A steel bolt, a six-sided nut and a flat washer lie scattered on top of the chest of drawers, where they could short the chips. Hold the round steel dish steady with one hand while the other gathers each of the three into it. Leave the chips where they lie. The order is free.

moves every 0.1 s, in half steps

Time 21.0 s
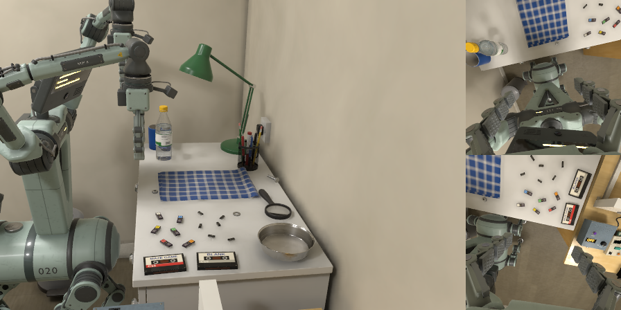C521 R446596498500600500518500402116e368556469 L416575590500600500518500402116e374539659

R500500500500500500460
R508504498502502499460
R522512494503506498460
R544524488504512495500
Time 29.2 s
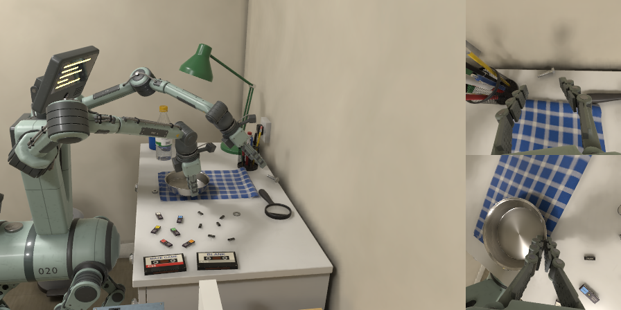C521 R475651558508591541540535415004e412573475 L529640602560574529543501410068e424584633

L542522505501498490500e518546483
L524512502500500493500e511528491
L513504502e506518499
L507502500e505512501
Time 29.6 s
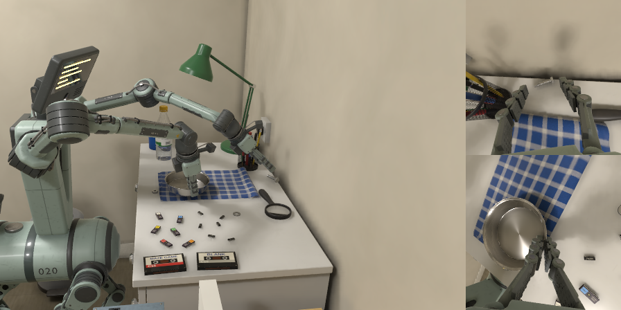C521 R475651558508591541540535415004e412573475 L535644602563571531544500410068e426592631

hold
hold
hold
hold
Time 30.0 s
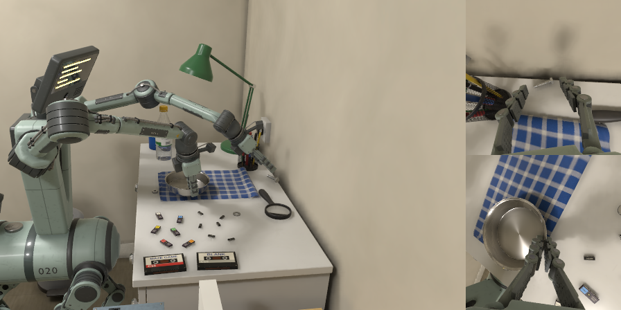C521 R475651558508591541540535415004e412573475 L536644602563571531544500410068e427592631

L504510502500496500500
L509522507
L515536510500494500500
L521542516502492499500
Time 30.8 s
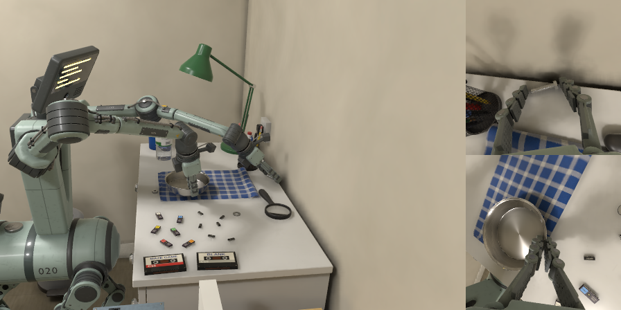C521 R475651558508591541540535415004e412573475 L542656607561571535549500413068e429605624

L507506505
L504502500
hold
L500504500
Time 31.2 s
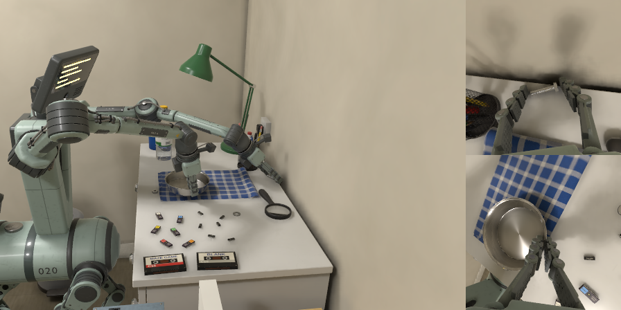C521 R475651558508591541540535415004e412573475 L543657607562571535549500413068e429607622

hold
L500502500500500500490
L500502500500500500490
L500502500500500500490
hold
L501504502500500500482
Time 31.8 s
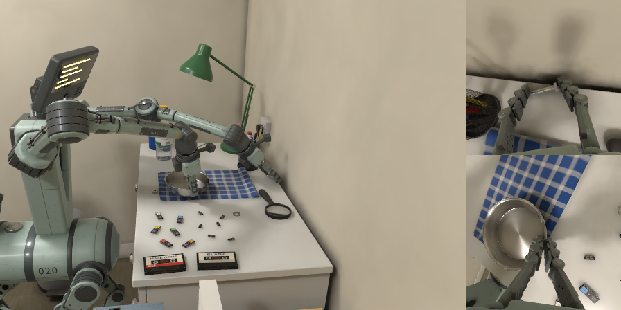C521 R475651558508591541540535415004e412573475 L543656607562571535549500413058e429607622

hold
hold
hold
hold
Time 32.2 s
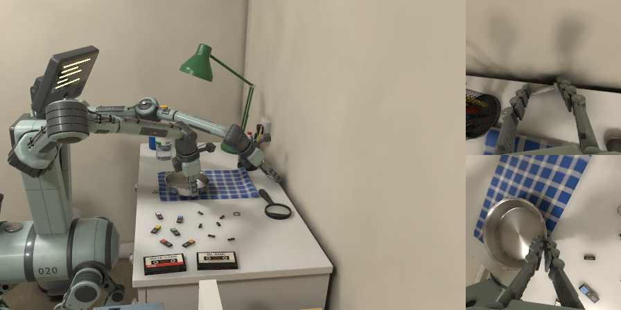C521 R475651558508591541540535415004e412573475 L543656607562570535549500413057e429607623

hold
hold
hold
L496498500
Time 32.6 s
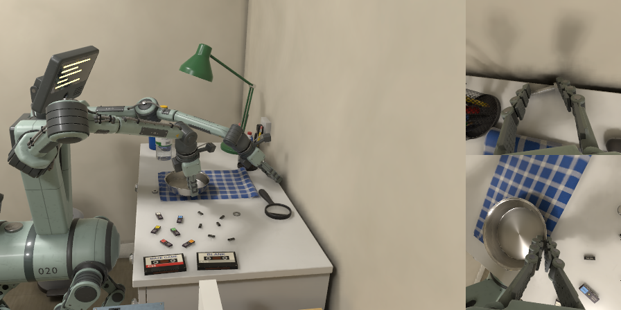C521 R475651558508591541540535415004e412573475 L543656607562570535549500413056e429607622

L493484500
L487462498
L482442497
L483444498
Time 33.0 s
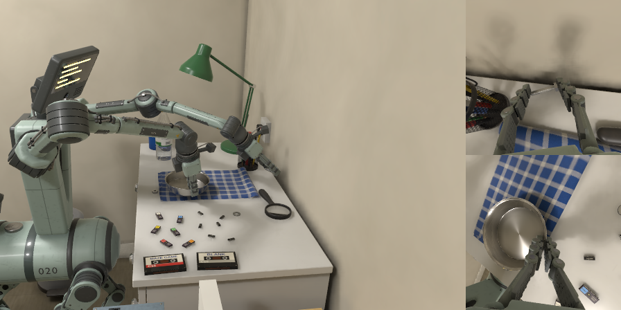C521 R475651558508591541540535415004e412573475 L540647606562570535549500413056e428600626

L487460498
L493478500
hold
hold
L499500498
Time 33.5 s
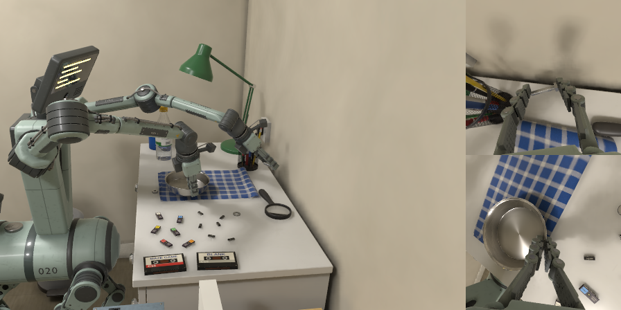C521 R475651558508591541540535415004e412573475 L539644606562571535549500413056e427596628

hold
L491498496499502503500
L479498492499504505500
L455496482498508508500
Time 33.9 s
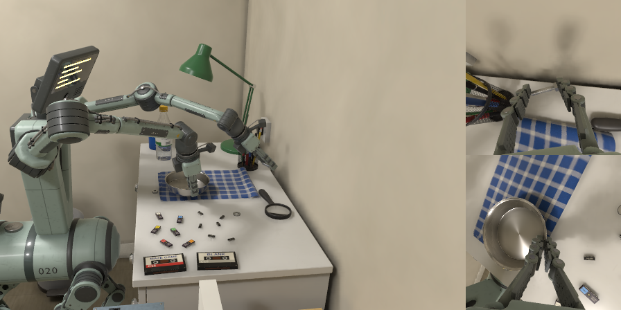C521 R475651558508591541540535415004e412573475 L537643605561572533547501412056e427594630

L430494472497514515500
L413492466498520520500
L403494462499522522500
L400494459497520523500
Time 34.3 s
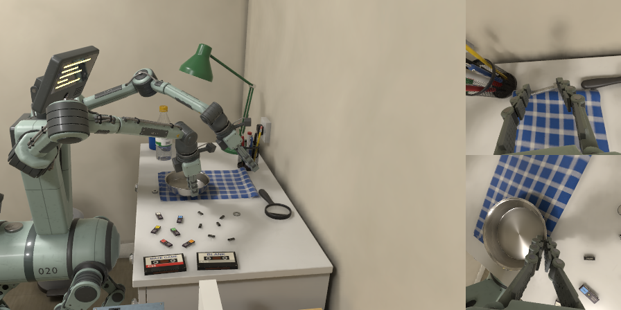C521 R475651558508591541540535415004e412573475 L519642598556579524534504406056e423583641

L399492457497520523500
L397492459497522523500
L398494460498522524500e482474525
L400494459498522524500e483478519
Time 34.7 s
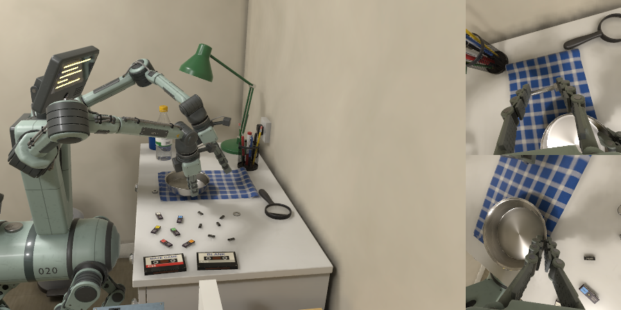C521 R475651558508591541540535415004e412573475 L497641589546588515518507402056e419576648

L399494457497522523500e487482517
L400494459495520524500
L400492459497520523500
L411500462499520522500
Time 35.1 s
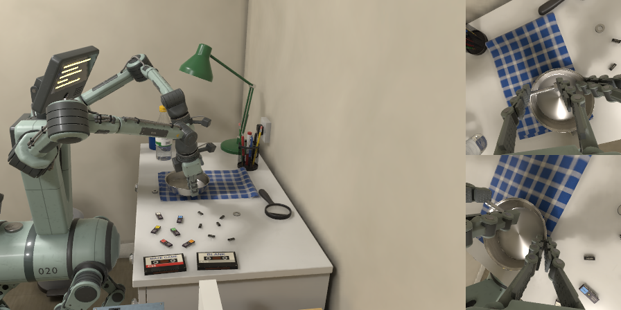C521 R475651558508591541540535415004e412573475 L475639580533594506501506400056e416572652

L429512470498518520500
L453530479496512514500
L480544489
L494546494e509512495
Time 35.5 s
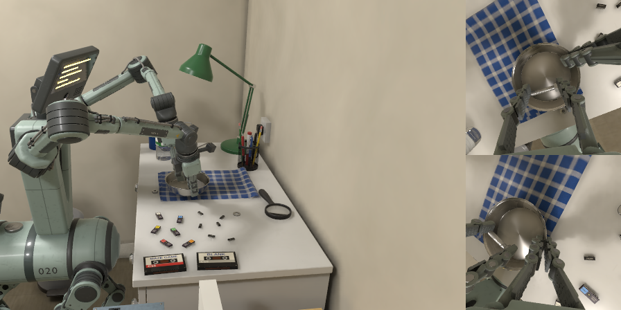C521 R475651558508591541540535415004e412573475 L464645576525597503492505400056e417575653

L501534497
L503520501
L503510501500500500500
L500504500500500500510
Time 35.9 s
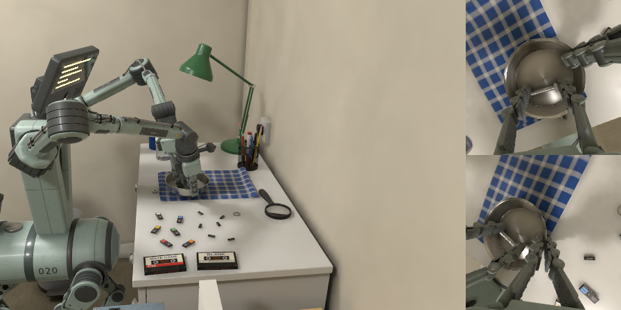C521 R475651558508591541540535415004e412573475 L464650575524597502492505400056e419576652

L500500500500500500509
hold
hold
hold
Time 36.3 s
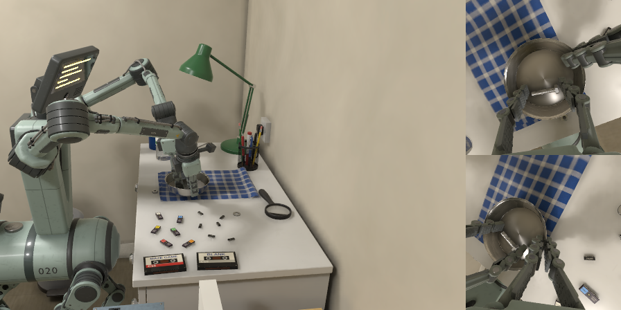C521 R475651558508591541540535415004e412573475 L464650575524597502492505400065e419576652

hold
hold
hold
L497486499
L494470501500500500463
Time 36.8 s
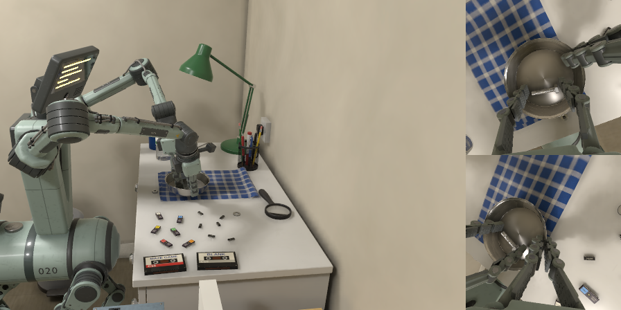C521 R475652558508591541540535415004e412573475 L464649575524597502492505400065e418576652

L484452505501498502500
L473446509500494504500
L457466514497486511500
L444492515495480519500
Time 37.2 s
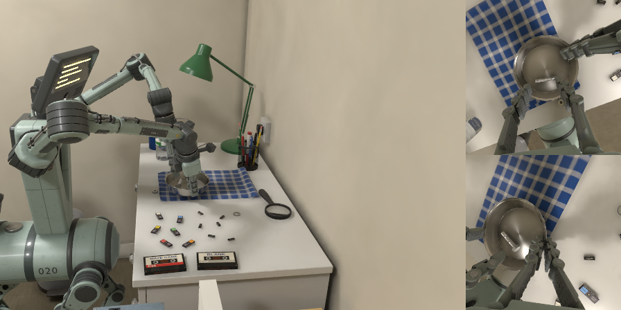C521 R475651558508591541540535415004e412573475 L458640577520598503497504400047e415572655

L442508499494476522500e497498506
L443514482496476521500
L451514468497480518500
L460512463496484514500
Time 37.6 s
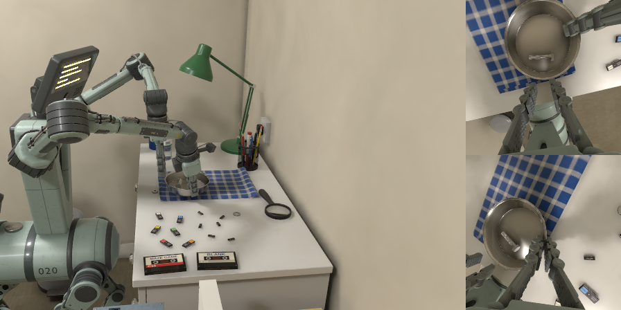C521 R475651558508591541540535415004e412573475 L447642576507600502512501401028e416572654

L474508471496488509500
L484504481499494505500
L494502490499498503500
hold
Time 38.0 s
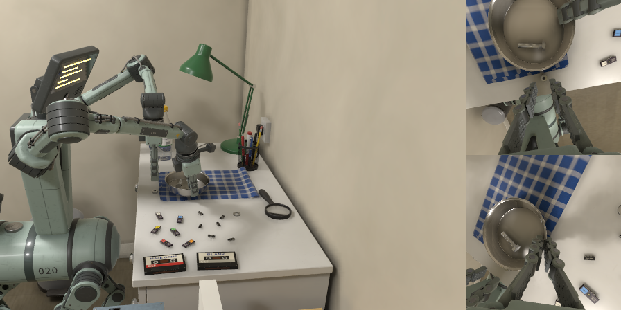C521 R475651558508591541540535415004e412573475 L442643570500600500519500402028e417573650

L499500498
hold
hold
L498516501500504500500
L498534501500508500500
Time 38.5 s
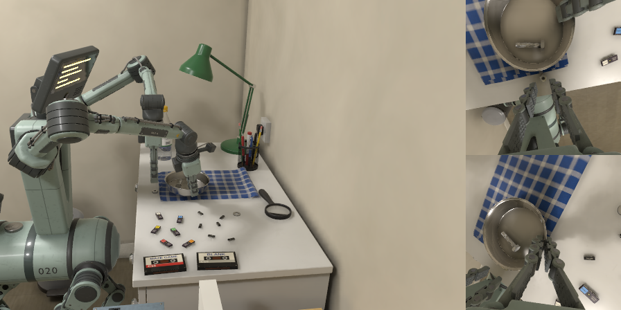C521 R475651558508591541540535415004e412573475 L442646570500600500517500401028e417574650

L498548501500508500500
L498552501500508500500e511518498
L497542499e508514498
L500528500e506510499
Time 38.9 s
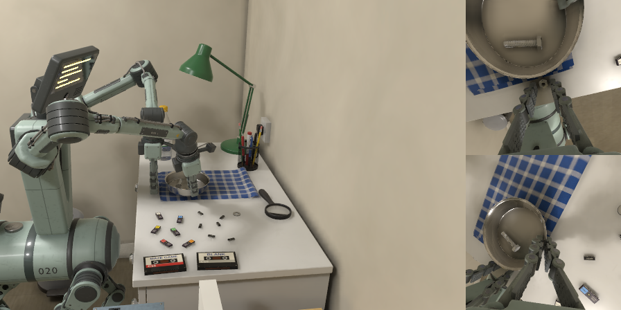C521 R475651558508591541540535415004e412573475 L442656570500600500513500401028e420578650

L500514500e503506501
L500506500e500502500
L500506500500500500490
L500506500500500500490
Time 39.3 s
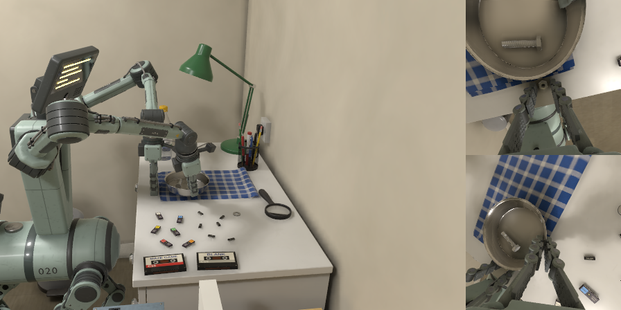C521 R475651558508591541540535415004e412573475 L442656570500600500513500401028e420578650

L500506500500500500490
hold
L500506500500500500474
hold
hold
